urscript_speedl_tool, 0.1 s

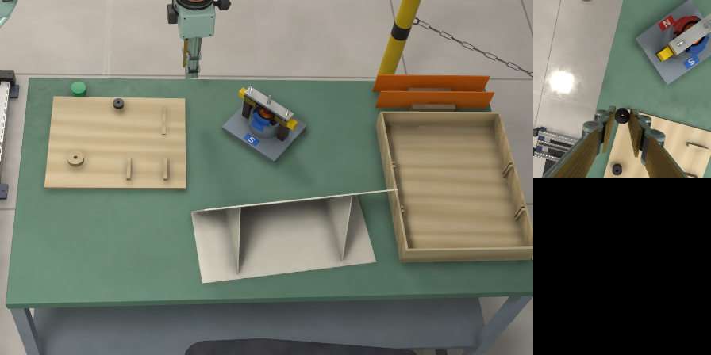R -25 1605 1381, -1 100 0, 19 0 -98, 27. Base. Camera 1740, 9 83 55, 99 -10 0

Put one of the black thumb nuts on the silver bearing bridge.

speedl(in_tool([0.177, 0.123, -0.092, -0.04, -0.04, -0.32]), a=5)
rq_move(234)
set_base([0.000, 0.000, 0.00])
